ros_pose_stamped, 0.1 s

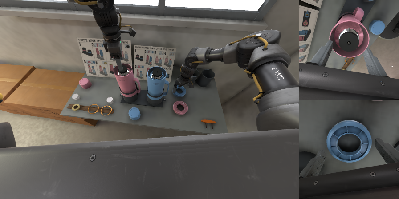R 564 -274 54, 0 0 -100, -43 90 0, 110. L 549 120 337, 0 0 -100, -100 -9 0, 70. Base. Camera 116 -4 694, 49 -3 -87, -6 -100 0
right_pose: {position: {x: 0.5643, y: -0.2741, z: 0.0538}, orientation: {x: 0.222, y: -0.975, z: 0.001, w: 0.001}}
right_gripper: {position: 0.1100}
left_pose: {position: {x: 0.5492, y: 0.1203, z: 0.3371}, orientation: {x: -0.740, y: 0.673, z: 0.003, w: 0.001}}
left_gripper: {position: 0.0702}
base: {forward: 0.0000, left: 0.0000, turn_left: 0.000}

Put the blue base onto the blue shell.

right_pose: {position: {x: 0.5644, y: -0.2743, z: 0.0392}, orientation: {x: 0.222, y: -0.975, z: 0.001, w: 0.000}}
left_pose: {position: {x: 0.5493, y: 0.1203, z: 0.3370}, orientation: {x: -0.740, y: 0.673, z: 0.003, w: 0.001}}
base: {forward: 0.0001, left: 0.0000, turn_left: 0.000}
